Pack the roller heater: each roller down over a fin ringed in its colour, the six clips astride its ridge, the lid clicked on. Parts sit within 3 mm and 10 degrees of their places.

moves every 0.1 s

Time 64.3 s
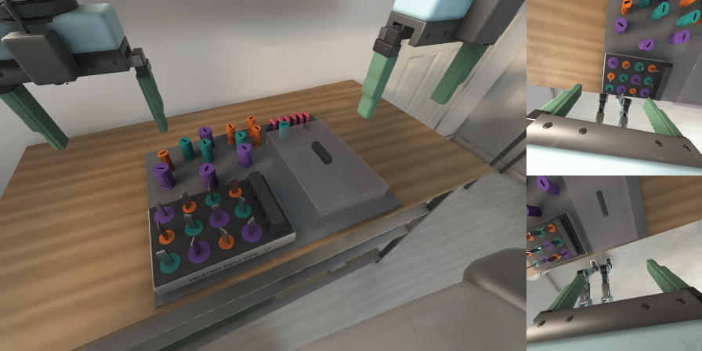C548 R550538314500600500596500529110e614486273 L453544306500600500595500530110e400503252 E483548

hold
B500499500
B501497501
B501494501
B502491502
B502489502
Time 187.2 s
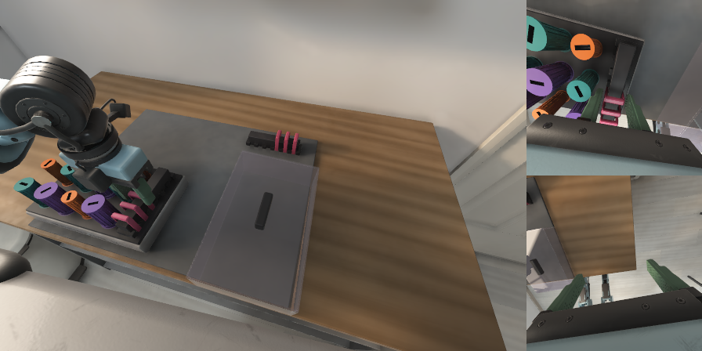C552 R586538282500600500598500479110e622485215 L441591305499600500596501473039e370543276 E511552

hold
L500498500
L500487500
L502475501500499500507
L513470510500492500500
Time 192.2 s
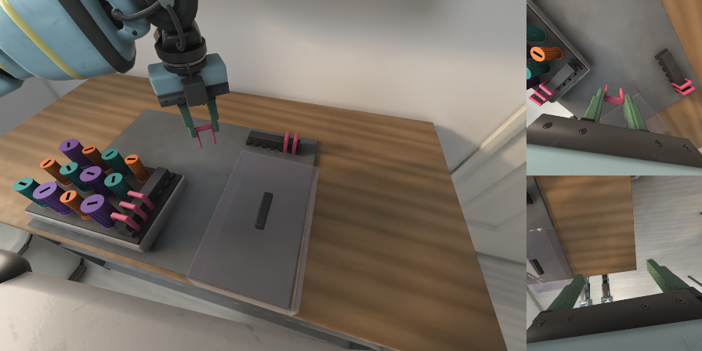C552 R586537282500600500598500479110e622484214 L469572330499600501595501532033e403533303 E511552

L448499462499531500500
L448500463499531500500
L451506465498531501500
L455512468499530501500
L469519478499521500500
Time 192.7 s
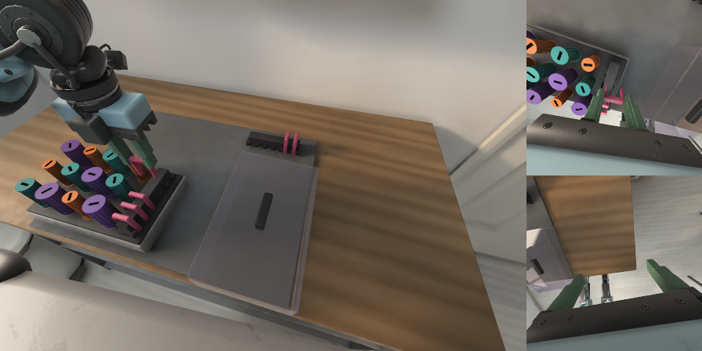C552 R586538282500600500598500479110e622485215 L444575312499600500598501478033e377536285 E511552

L486524490499510500500
L497519497
L500509500
hold
hold
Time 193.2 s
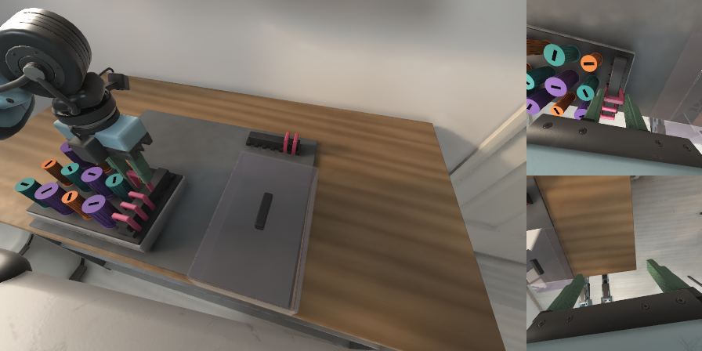C552 R586538282500600500598500479110e622485215 L442582311499600499596501473033e373539281 E511552

hold
L501502500
L501503501
L500504501
L500505501
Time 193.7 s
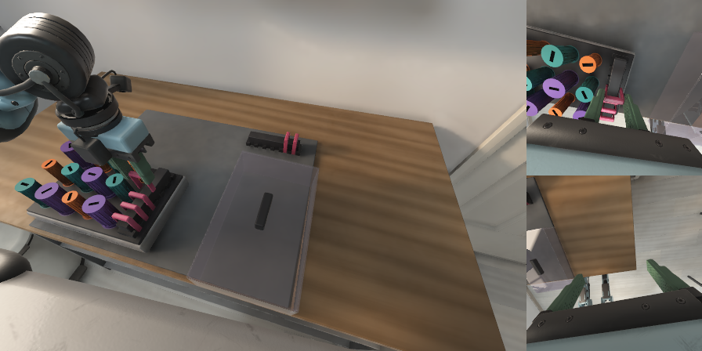C552 R586538282500600500598500479110e622485215 L442583311499600499596501473033e374540281 E511552

L500506500
L500505500
L500505500
L500505500
L500505500
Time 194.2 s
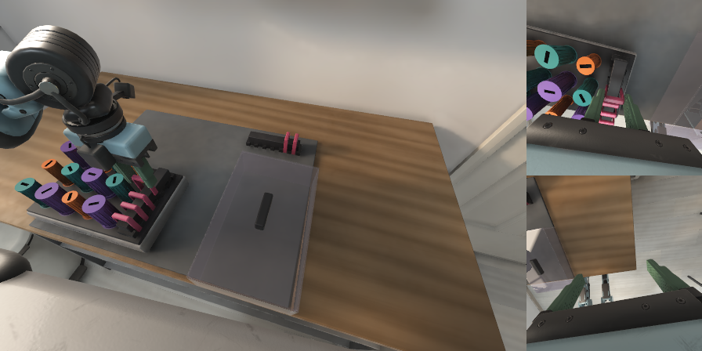C552 R586538282500600500598500479110e622485215 L442586311499600499596501473033e373541281 E511552

L500505500
L500505500
L500505500
L500505500
L500506500
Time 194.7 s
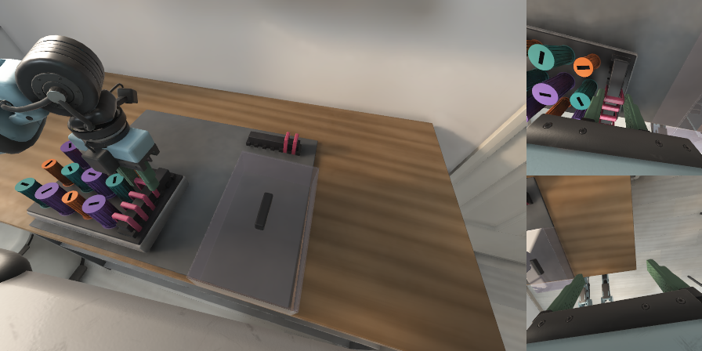C552 R586538282500600500598500479110e622485215 L442588311499600499596501473033e373542281 E511552

L500507500
L500500500
hold
hold
hold
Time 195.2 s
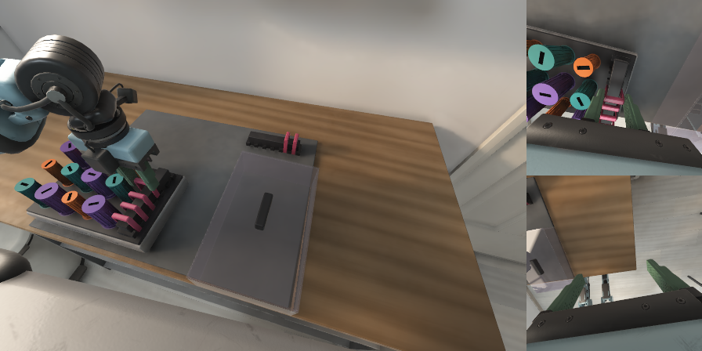C552 R586538282500600500598500479110e622485215 L442588311499600499596501473033e373542280 E511552

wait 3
L500499500
hold
L500499499
hold
hold
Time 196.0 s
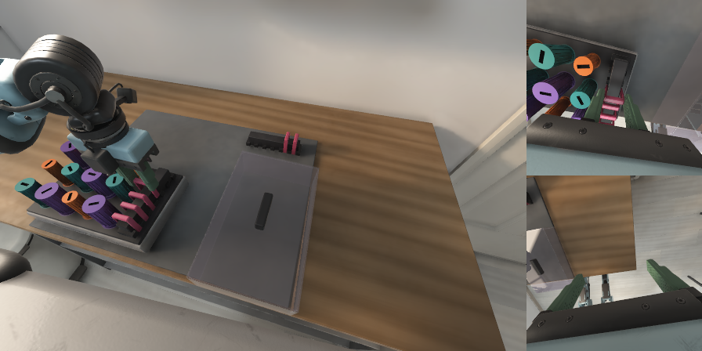C552 R586538282500600500598500479110e622485215 L443588311499600499596501473033e373542280 E511552

L499501500
L499502500
L500504500
L500505500
L500505500
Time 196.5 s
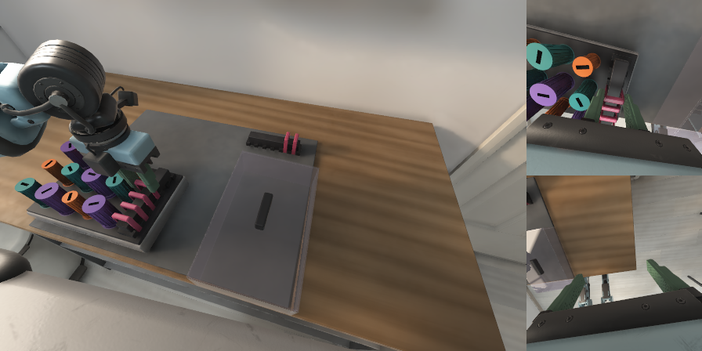C552 R586538282500600500598500479110e622485215 L442589311499600499596501473033e373542280 E511552

L500504500
L500504500
L500504500
L500504500
hold
hold
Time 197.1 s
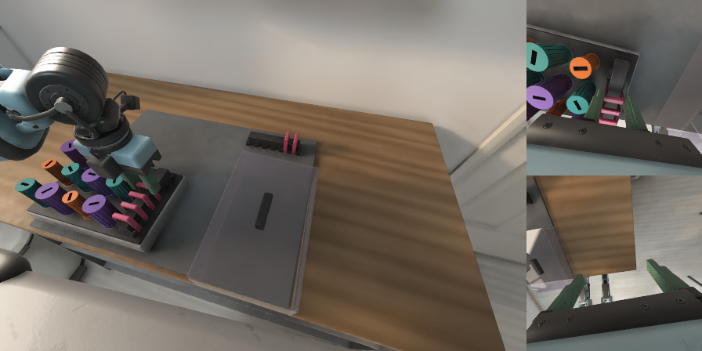C552 R586538282500600500598500479110e622485215 L442591311499600499596501473033e373543280 E511552

L500500500
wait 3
L500500500500500500510
L500500500500500500506
hold
hold
L500499500
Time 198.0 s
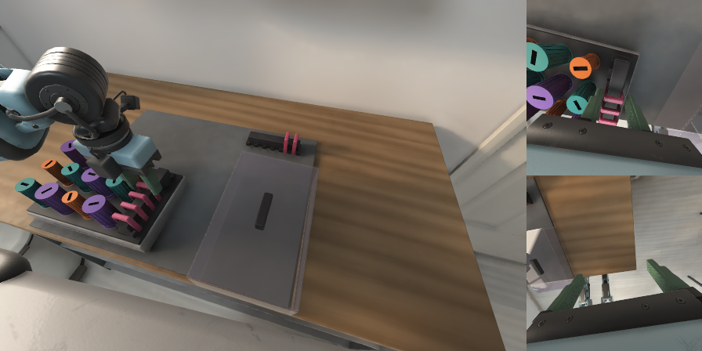C552 R586538282500600500598500479110e622485215 L442591311499600499596501473039e373543280 E511552

L500488500
L502476501500499500507
L514471508500492500500
L528474517500484500500
L540485526500477500500
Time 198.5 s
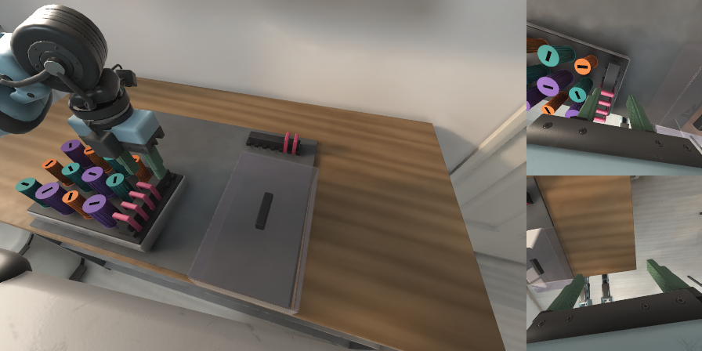C552 R586538282500600500598500479110e622485215 L448580314499600500599501485046e379540287 E511552

L547497530500472500500
L550504532500470500500e548496534
L551505532500470500500
L551504532501470500500
L551505532501470500500
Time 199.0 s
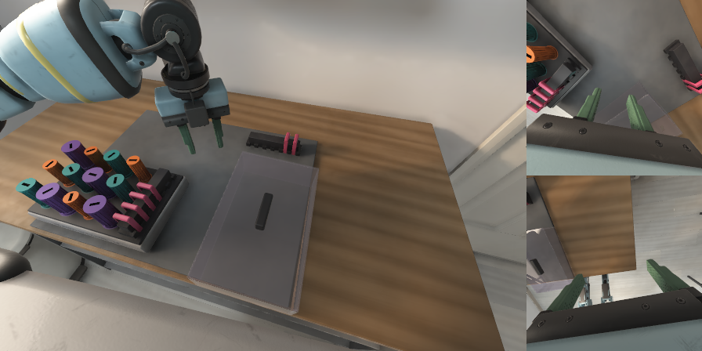C552 R586538282500600500598500479110e622485215 L474581331499600499592502538046e405539304 E511552

L551505532501470500500
L551505532501470500500
L551504533501470500500
L550504533501470499500
L547506530501473499500
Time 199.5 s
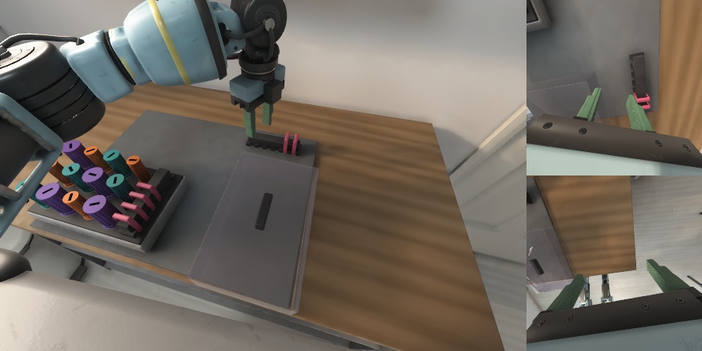C552 R586538282500600500598500479110e622485215 L502583348499600498558502581046e436538311 E511552

L542509527501475500500
L533512522501479500500
L522516516502484500500
L511514509501490500500
L504507504
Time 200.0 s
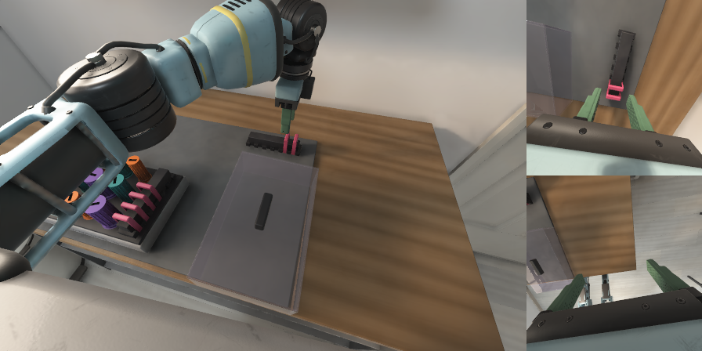C552 R586538282500600500598500479110e622485215 L517589358499600498527502596046e460539308 E511552

L500501502501499500500
hold
hold
L500508501
L501520501
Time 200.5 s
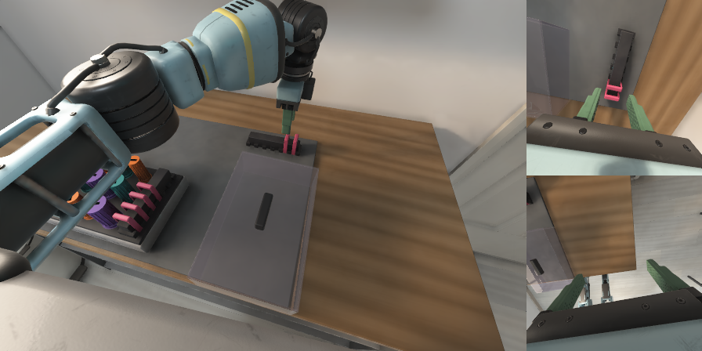C552 R586538282500600500598500479110e622485215 L517591358499600499527501596046e460540308 E511552

L501527501
L501525500
L501517500
L500510500500501500460
L500504500501500499460
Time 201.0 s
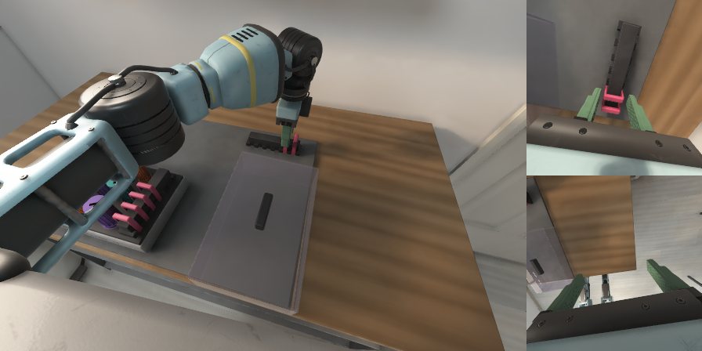C552 R586538282500600500598500479110e622485215 L517601358499600499527501596046e461545307 E511552

L500501500501500499460
L500501500500500500500
hold
L500494500
L499484500
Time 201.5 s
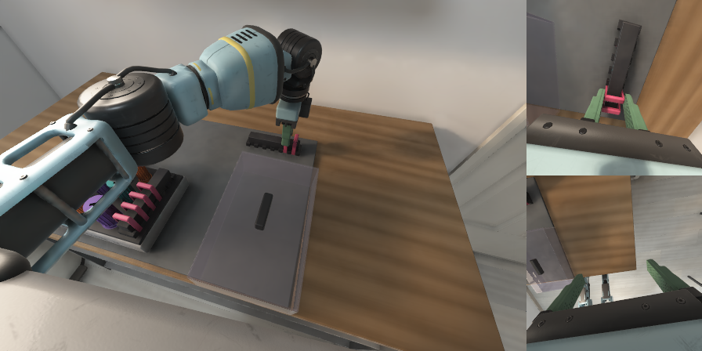C552 R586538282500600500598500479110e622485215 L517601358499600500527501596033e460545307 E511552

L499472500
L499464500
L493458496500506500500
L483455489500516500500
L470462483499523500500
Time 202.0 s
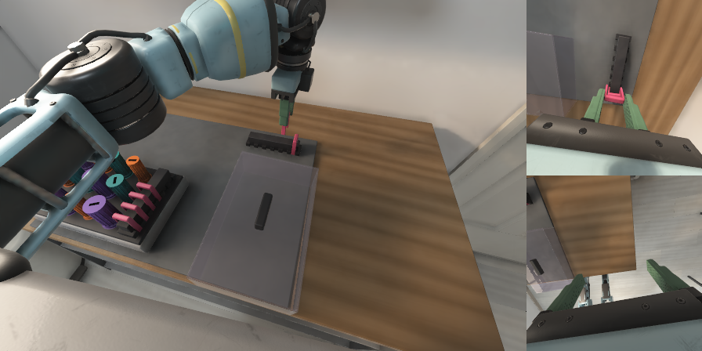C552 R586539282500600500598500479110e622485215 L515584357499600500533500594033e454535309 E511552

L460476478499526501500
L454487474499528501500
L449494471499530500500
L446498469499531500500
L445500468499531500500
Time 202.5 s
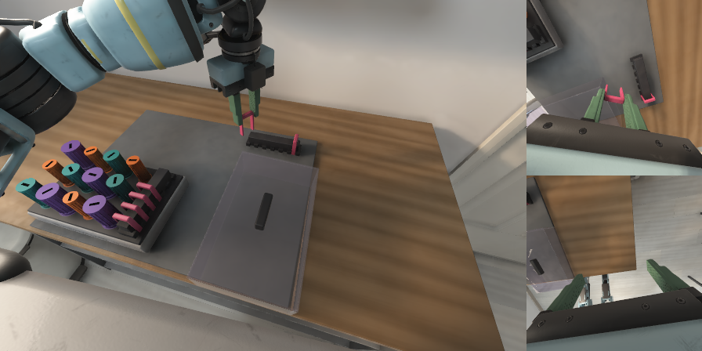C552 R586538282500600500598500479110e622485215 L489573343500600501579500562033e422535309 E511552

L445501469499531501500
L445501469498532501500
L445500469498532501500e445502475
L445500468499531500500e446502470
L447502469499531500500e448505466
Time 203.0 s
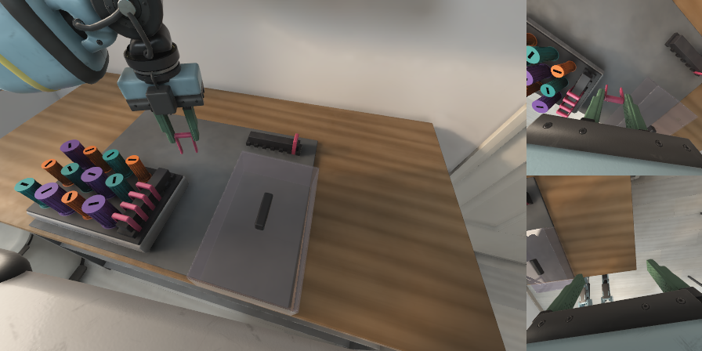C552 R586538282500600500598500479110e622485215 L463573328499600500599501514033e392536297 E511552

L451509472499531500500e454506464
L461516478499526501500
L478523488499514501500
L493522496
L500513500
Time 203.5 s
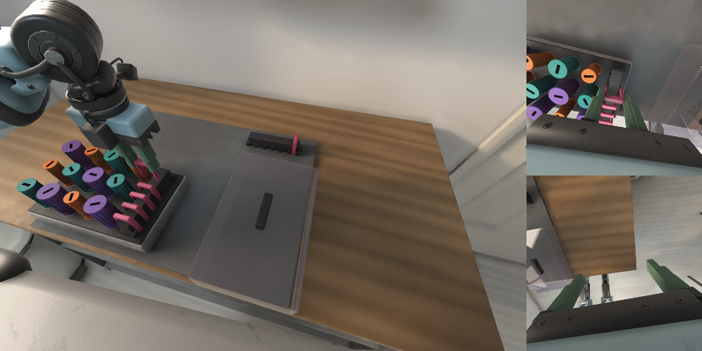C552 R586539282500600500598500479110e622485215 L444581317499600499596501474033e377541284 E511552

hold
hold
hold
L500501500
L500502500500500499500
L500504500
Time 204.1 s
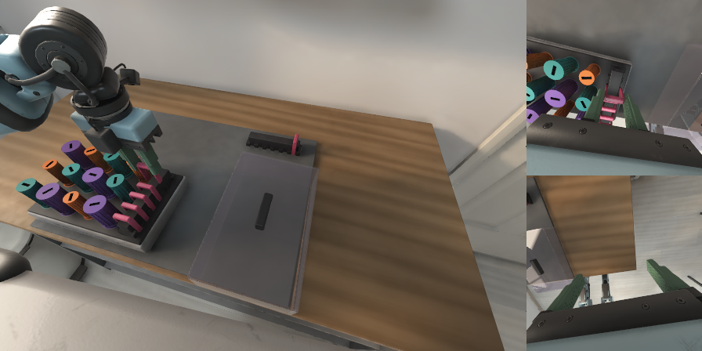C552 R586539282500600500598500479110e622485215 L444583317499600499596501474033e376541284 E511552

L500505501
L500505500
L500505500
L500505500
L500505500
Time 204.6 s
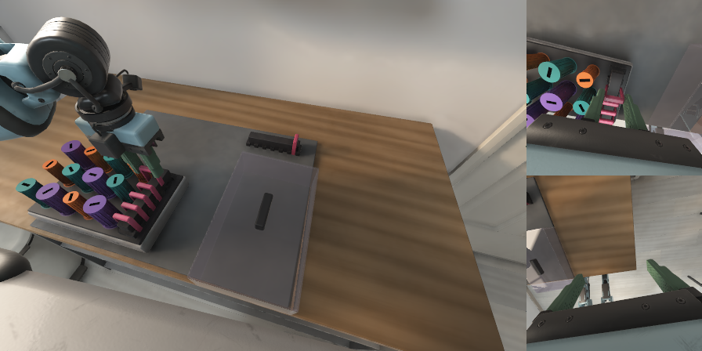C552 R586539282500600500598500479110e622485215 L444585317500600499596500474033e376542284 E511552

L500505500
L500505500
L500505500
L500505500
L500506500
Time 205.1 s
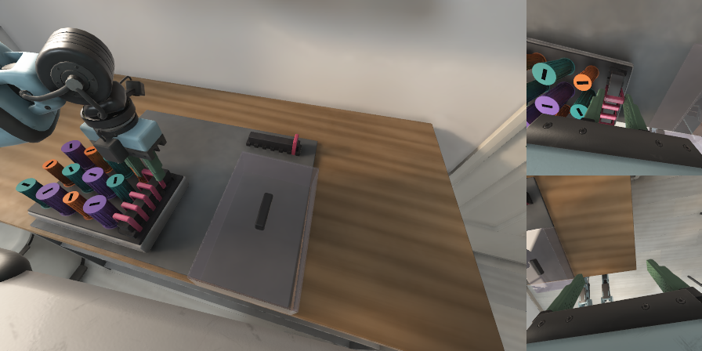C552 R586539282500600500598500479110e622485215 L444588317499600499596500474033e376543284 E511552

L500506500
L500505500
L500505500
L500505500
L500505500
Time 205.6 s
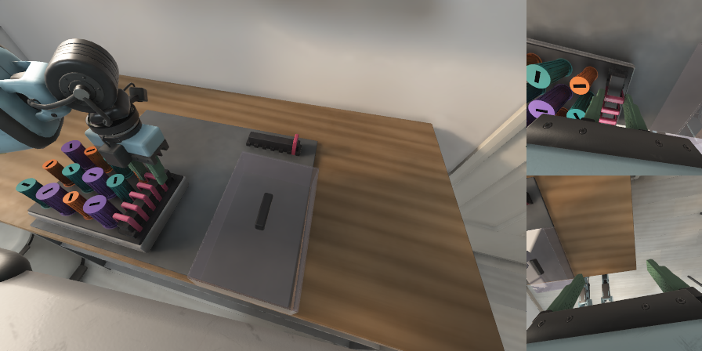C552 R586539282500600500598500479110e622485215 L444591317499600499596500474033e376545283 E511552

hold
L500503500
hold
hold
L500500500
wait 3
L500500500500500500510
L500500500500500500506
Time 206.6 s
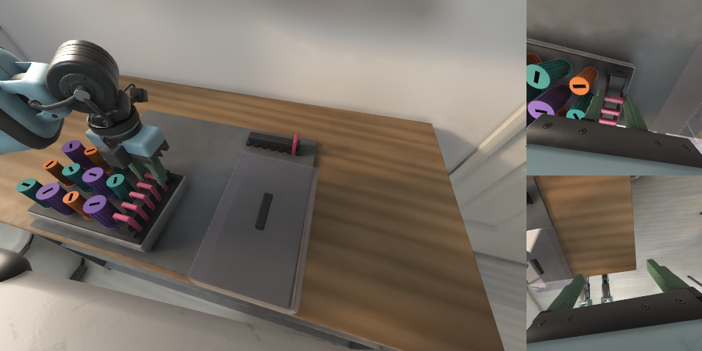C552 R586539282500600500598500479110e622485215 L444591317499600499596500474034e376545283 E511552

hold
hold
L500497500
L500486500
L503476502500498500507
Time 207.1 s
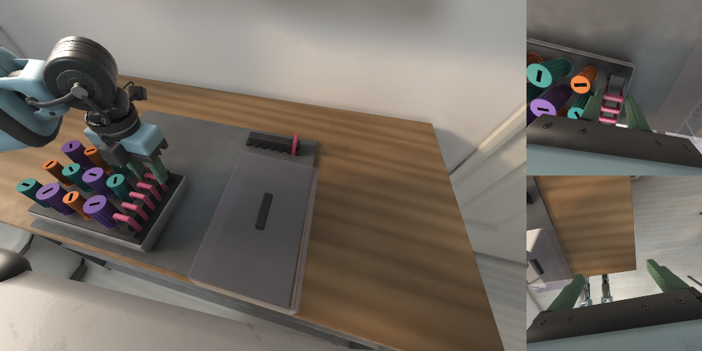C552 R586539282500600500598500479110e622485215 L444589317500600499596500474039e376544283 E511552

L517472508500491500500
L532476516500483500500
L545487522500476501500
L551499526500471501500
L553504527500470500500e550497531
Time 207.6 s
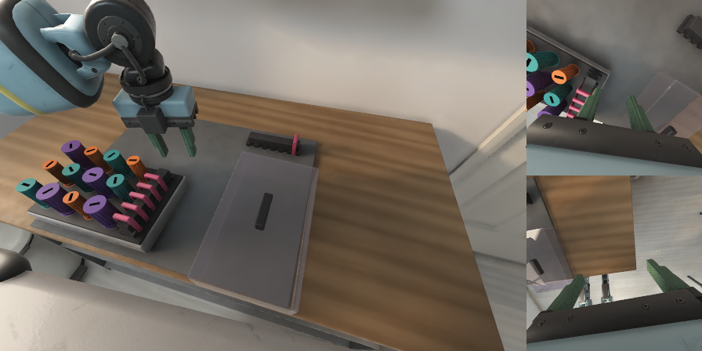C552 R586539282500600500598500479110e622485215 L462580326499600499600501508046e393541298 E511552

L553504527501470500500
L554504527501470500500
L554505527500470500500
L554505527501470499500
L554505527501470499500
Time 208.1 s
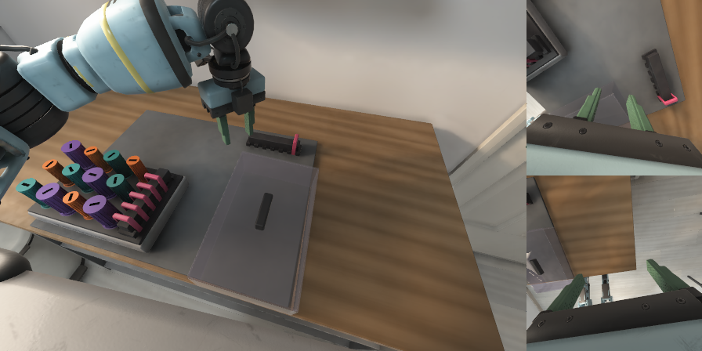C552 R586539282500600500598500479110e622485215 L490582340499600499580502559046e422540309 E511552

L554505528501471500500
L552505527501471500500
L548506524501473500500
L542508522501476500500
L532512518502481500500
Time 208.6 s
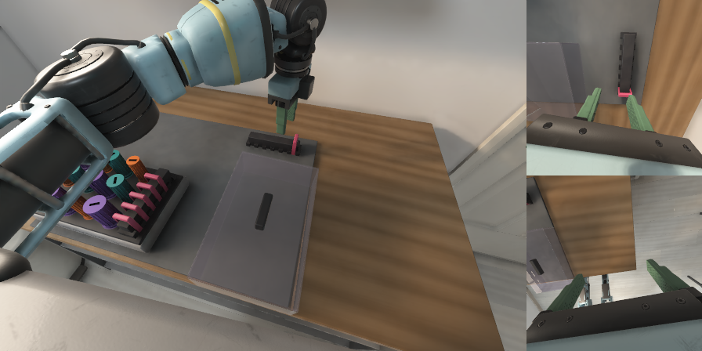C552 R586539282500600500598500479110e622485215 L517585353499600498541502591046e456539309 E511552

L523515513502485499500
L512513508501490499500
hold
L500501502
hold
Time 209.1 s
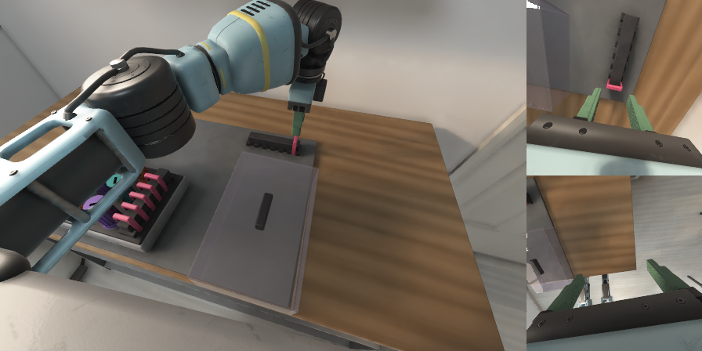C552 R586539282500600500598500479110e622485215 L523590357499600499527501596046e466540306 E511552

hold
L500509500500498500500
L500522500500495501500
L501527501500495501500
L501524500500498500500
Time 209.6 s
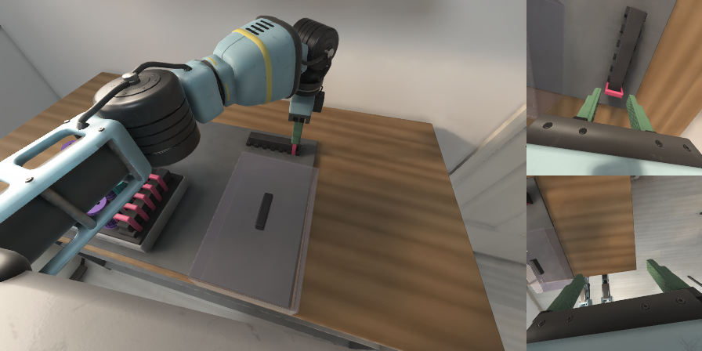C552 R586539282500600500598500479110e622485215 L523598357498600499522501598046e467543305 E511552

L500516500
L499509500500500500460
L500504501500500500460
L500502500500500500460
L500500500500500500490
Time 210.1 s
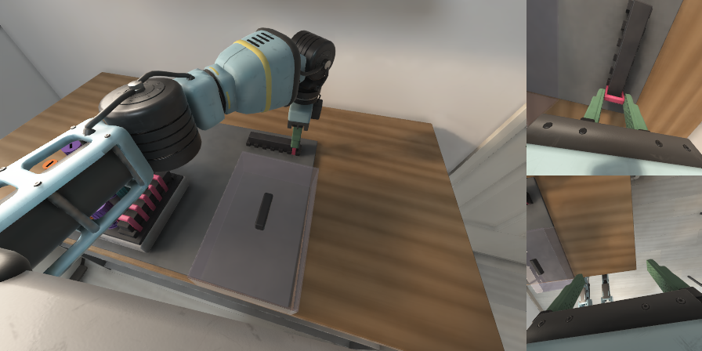C552 R586539282500600500598500479110e622485215 L523602357499600499522501598033e467546305 E511552

L500500500500500500490
L500493500500500500490
L500482500
L500471500
L499464500
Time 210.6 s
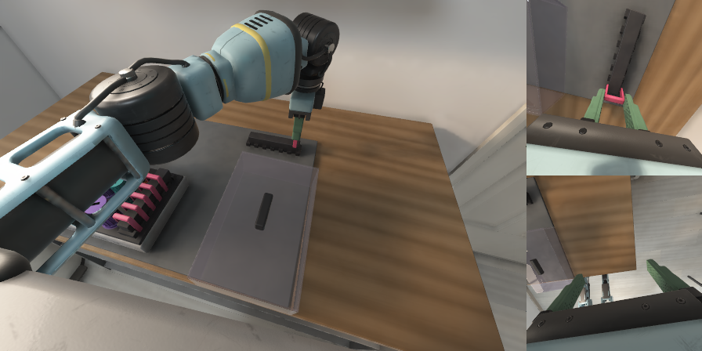C552 R586539282500600500598500479110e622485215 L523593357499600499522501598033e467542305 E511552

L490459496500508500500
L478456490500520500500
L465463485500527500500
L456475481499528500500
L451487478499529500500
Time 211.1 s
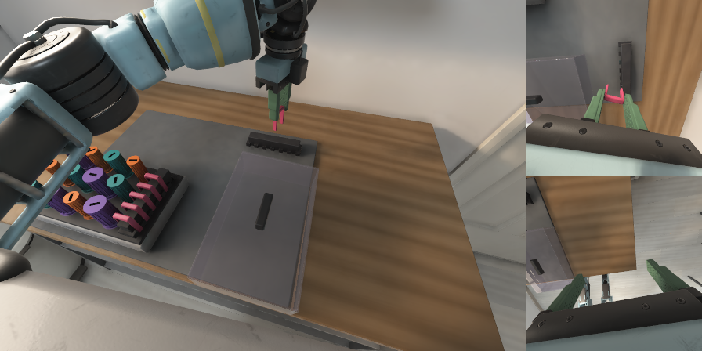C552 R586539282500600500598500479110e622485215 L507575350499600501558500582033e447534310 E511552

L446494476499530500500e434499501
L443498475499531501500e434495495
L441499474498532501500e437495490
L442500474498533501500
L442501475499533500500
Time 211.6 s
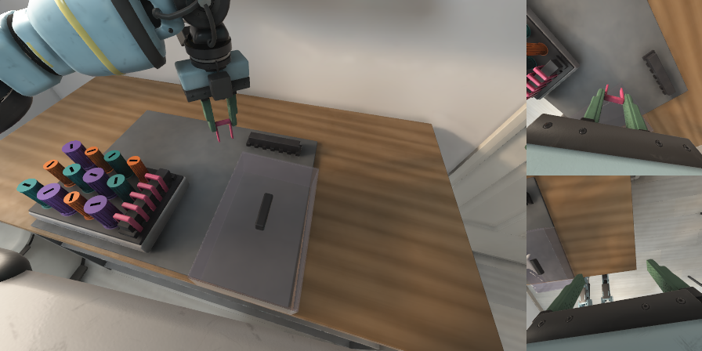C552 R586539282500600500598500479110e622485215 L477574337499600500593501536033e413534307 E511552

L442501474499532500500
L442500474499532501500
L444503476499532501500
L449509478499531500500
L460517482499525500500
